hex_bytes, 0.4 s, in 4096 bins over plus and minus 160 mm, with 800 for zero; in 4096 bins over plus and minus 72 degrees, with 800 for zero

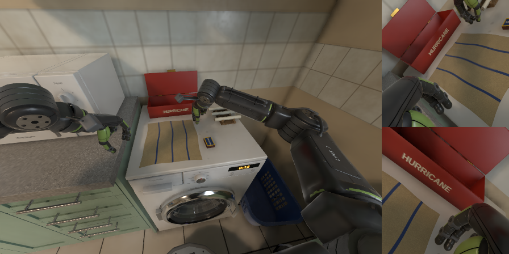R 28 379 511, -1 100 0, -16 0 99, 10, tips 15 34 125, 24 59 126, 6 60 125, -10 40 66, -22 39 60. L -237 311 292, 0 100 1, -30 1 -95, 42, tips 15 -19 124, 24 -75 125, 6 -75 125, -10 -40 66, -22 -39 60. Base. Camera 1306, 0 64 77, 100 0 0

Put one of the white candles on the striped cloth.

6778807FD8018007F2A408017277FE7F38CC7FF8008CA7FF8008008008008008007FA8028018008008008FC800800800800800800800800800800800800800800800800800800
